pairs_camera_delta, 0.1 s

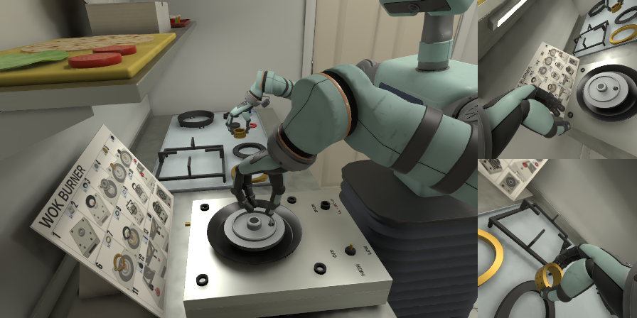R 1 -105 1103, 4 88 47, -100 1 6, 40, tips 13 11 105, 20 64 106, 5 64 105. L 33 74 458, 5 89 46, 86 19 -47, 17, tips 12 -24 104, 19 -54 106, 6 -54 105. Base. Camera 537, -4 -88 -47

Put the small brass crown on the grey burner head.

R: position x=+4 y=+26 z=-64 rotation rx=-0.5 ry=-5.1 rz=-3.2 grip=-15 thumb thumb_x=+0 thumb_y=+15 thumb_z=-2 index index_x=-1 index_y=-8 index_z=-1 middle middle_x=+0 middle_y=-8 middle_z=-2 | L: position x=+0 y=+0 z=+0 grip=-1 thumb thumb_x=+0 thumb_y=-1 thumb_z=+0 index index_x=+0 index_y=+0 index_z=+0 middle middle_x=+0 middle_y=+0 middle_z=+0 | base forward=+0 left=+0 turn_left=+0.0
